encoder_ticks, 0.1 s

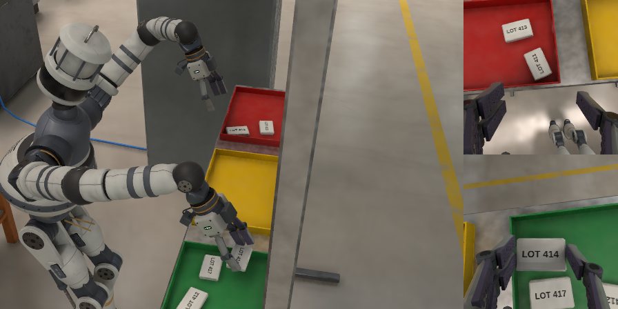R joints 139 35 61 39 -67 -76 8, 613 -393 1068, 51 -1 -86, -11 -99 -5, 69. L joints 156 39 75 91 -68 -91 45, 446 186 1120, 40 -3 -91, -8 -100 0, 95. Torso joints 417. Camera 706 -1255 1972, -11 80 -59, 99 16 4
3626,2444,2741,2490,1284,1186,2135,69,3819,2488,2897,3080,1275,1017,2562,95,417

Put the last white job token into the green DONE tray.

3598,2459,2728,2489,1282,1228,2127,58,3819,2488,2897,3079,1275,1017,2562,95,416
